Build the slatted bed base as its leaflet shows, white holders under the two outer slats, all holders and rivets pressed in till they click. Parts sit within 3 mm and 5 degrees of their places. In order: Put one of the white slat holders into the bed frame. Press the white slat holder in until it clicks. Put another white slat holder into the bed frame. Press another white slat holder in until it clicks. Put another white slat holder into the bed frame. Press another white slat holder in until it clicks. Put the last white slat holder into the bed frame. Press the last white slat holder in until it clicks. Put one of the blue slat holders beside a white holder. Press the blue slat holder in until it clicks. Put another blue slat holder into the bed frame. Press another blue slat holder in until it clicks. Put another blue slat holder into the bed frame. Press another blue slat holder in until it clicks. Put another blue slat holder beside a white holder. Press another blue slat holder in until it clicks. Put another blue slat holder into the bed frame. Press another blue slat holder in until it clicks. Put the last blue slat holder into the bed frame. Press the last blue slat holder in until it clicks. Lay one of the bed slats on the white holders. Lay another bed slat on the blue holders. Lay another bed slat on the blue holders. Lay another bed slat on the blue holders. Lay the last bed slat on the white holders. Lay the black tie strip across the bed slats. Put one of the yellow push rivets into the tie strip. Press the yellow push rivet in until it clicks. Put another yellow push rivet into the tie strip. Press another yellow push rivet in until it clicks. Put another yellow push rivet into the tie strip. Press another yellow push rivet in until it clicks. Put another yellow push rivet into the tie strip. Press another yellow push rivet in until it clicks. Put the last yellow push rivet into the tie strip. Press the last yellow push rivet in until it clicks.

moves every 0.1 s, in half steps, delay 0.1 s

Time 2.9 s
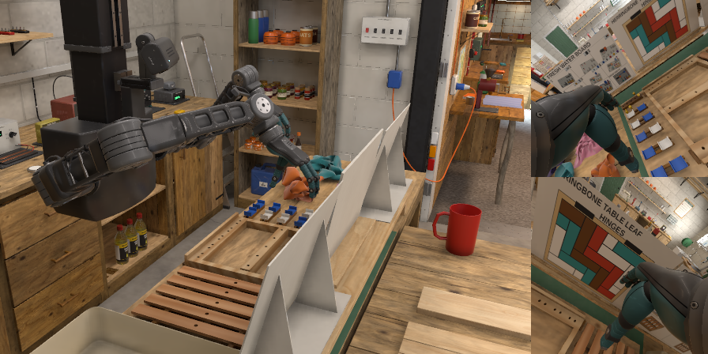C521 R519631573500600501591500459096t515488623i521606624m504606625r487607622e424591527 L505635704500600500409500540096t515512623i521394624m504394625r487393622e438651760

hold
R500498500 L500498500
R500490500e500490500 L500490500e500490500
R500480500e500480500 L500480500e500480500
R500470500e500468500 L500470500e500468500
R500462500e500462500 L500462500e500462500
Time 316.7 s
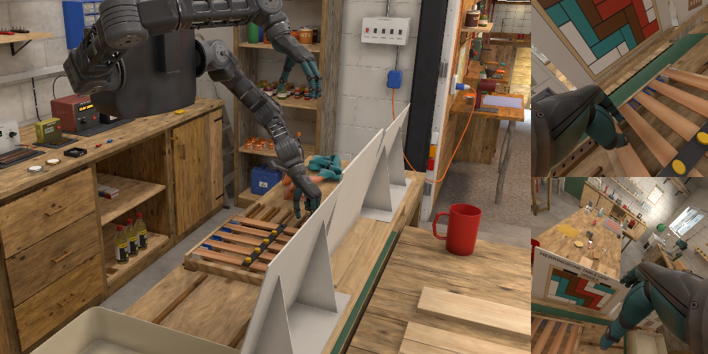C521 R521570589500600501577500436096t515488623i521606624m504606625r487607622e417530571 L535685643492599490422501563013t515473624i515434625m506456574r490460565e503627753

L503502504498496499500t500501501i500499501m500500501
L506502510496490498500t500497500i500503500m500500499r500500499
L507504520495482497500t501491498i501509498m500500497r500500497
L512504527492476498500t500499500i500499500m500500501r499500500
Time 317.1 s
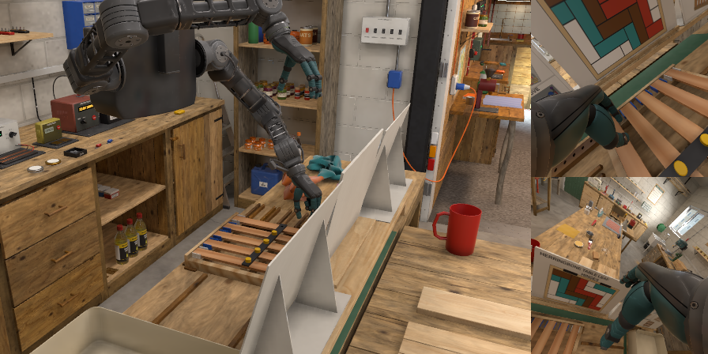C521 R521570589500600501577500436096t515488623i521606624m504606625r487607622e417530571 L535685644494599487419502559012t515473624i515435625m506457574r490460566e502627754

L514506533490470497500t500502501m500500501r500500501
L516506536489466496500i499494501m500500502
L516508536489464494500
L518508537489464494500t500501500
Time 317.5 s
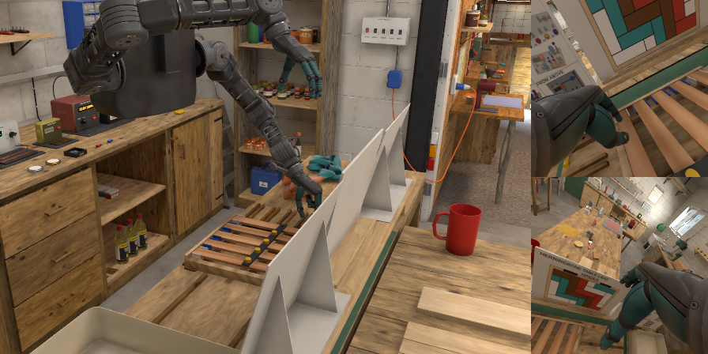C521 R521570589500600501577500436096t515488623i521606624m504606625r487607622e417530571 L539686651500598479409508540012t515472625i515434625m506457574r490460566e497628759

L516508536489464496500
L515508538489464496500e467510514
L515508538489464494500
L516506536489464494500
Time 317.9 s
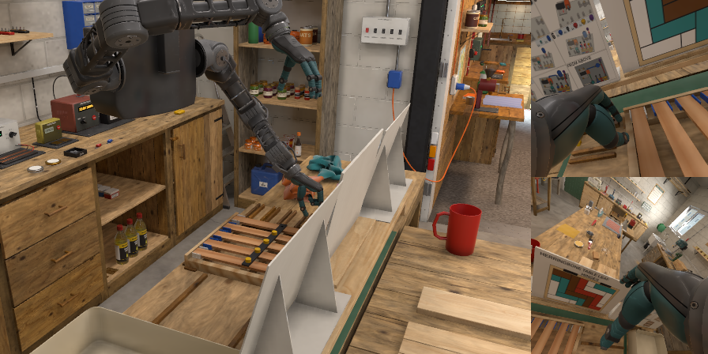C521 R521570589500600501577500436096t515488623i521606624m504606625r487607622e417530571 L543687658509596472402513514013t515473624i515433625m506457574r490460566e489631762

L516508536489466496500
L516508536489466494500
L516508536489464494500
L516508534489464496500
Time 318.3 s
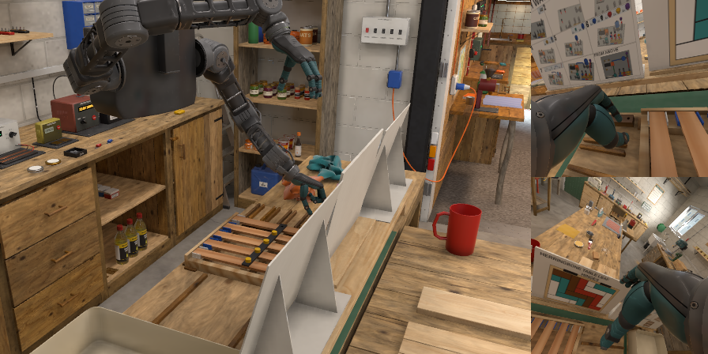C521 R521570589500600501577500436096t515488623i521606624m504606625r487607622e417529571 L547689666520593468402517488013t515473624i515433625m506457574r490460566e482634763

L517506535489464496500e472516493
L518506537489464494500e473514492
L516508536489464494500e472516489
L515508536489464494500
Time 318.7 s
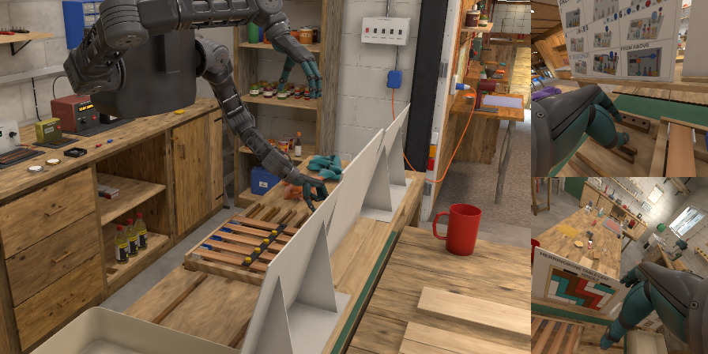C521 R521570589500600501577500436096t515488623i521606624m504606625r487607622e417530571 L551690673531589467409518462013t515473624i515433625m506457574r490460566e475638762

L517506535489464494500
L517508535489464496500
L517508535489464496500
L516508534489466496500
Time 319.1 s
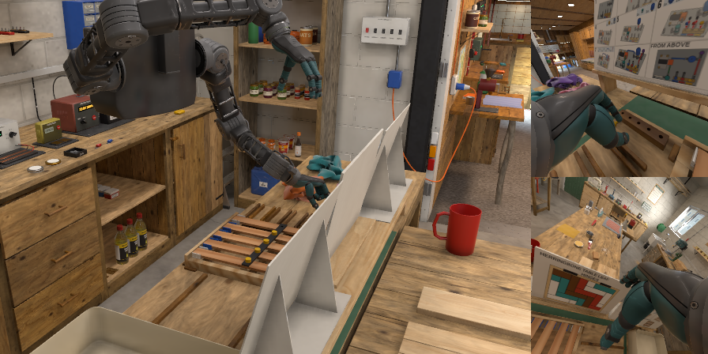C521 R521570589500600501577500436096t515488623i521606624m504606625r487607622e417530571 L555691681542585469423516439013t515473624i515433625m506457574r490460566e469641759

L516508534489466494500e487512479
L517506535489464494500e488512475
L517506532489466496500e489512474
L516506529490468497500e491510475
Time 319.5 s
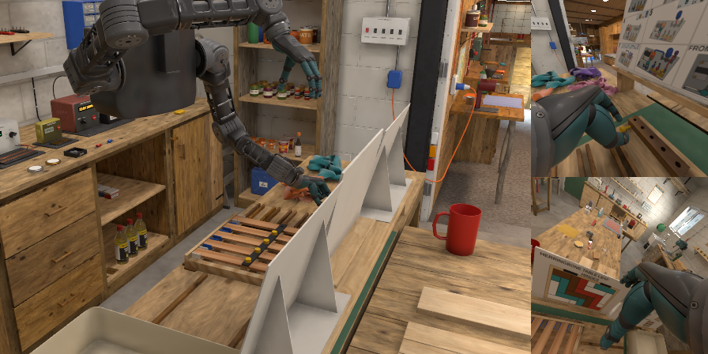C521 R521570589500600501577500436096t515488623i521606624m504606625r487607622e417530571 L558692688553581474441512420013t515473624i515433625m506457574r490460566e465644754

L513506526493472496500
L512504520493478496500
L508514514495484497500
L508524511496488498500
